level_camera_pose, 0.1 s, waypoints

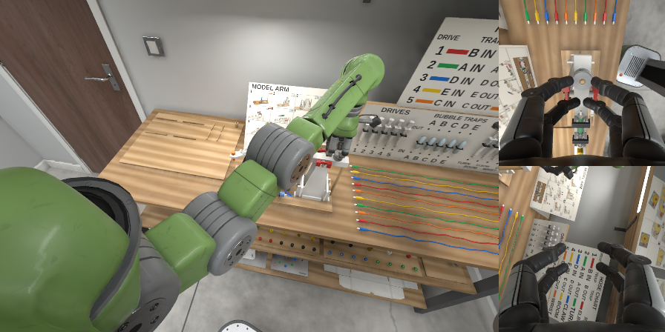R 535 266 384, -26 34 90, -22 -93 29, 46, tips 18 -31 146, 18 31 146, -18 31 146, -18 -31 146. L 268 503 503, 3 100 -1, -22 -1 -97, 24, tips 18 20 146, 18 -20 146, -18 -9 143, -18 10 143. Base. Head 29 49. Camera 759, 0 75 66, 100 0 0
R634566346474534590478407529046t500500500i500500500m500500500r500500500 L567626376503600499478499403024t500500500i500500500m500500500r500500500 B500500500 E500500

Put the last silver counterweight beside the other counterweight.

R633566346474534590479407529047i500501500 L567626376503600499478500403010t500492498i500511497 B500499500 E501500
